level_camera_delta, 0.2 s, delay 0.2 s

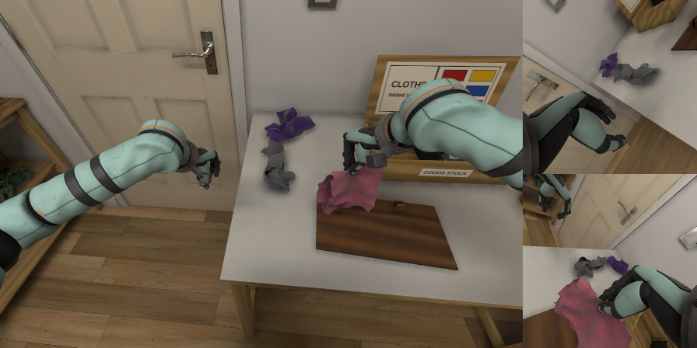R 177 354 352, 0 100 0, -36 0 93, 0, tips 12 29 105, 18 39 105, 3 39 106. L -130 440 400, 0 100 0, -32 0 -95, 30, tips 13 -18 104, 18 -60 105, 3 -61 105. Base. Head 5 38. Camera 564, -1 73 69, 100 1 0

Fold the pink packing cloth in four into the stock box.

R502504507499500500500t504530487i496482490m501490493 L502504507499500500501t500500500i500500500m500500500 B573484500
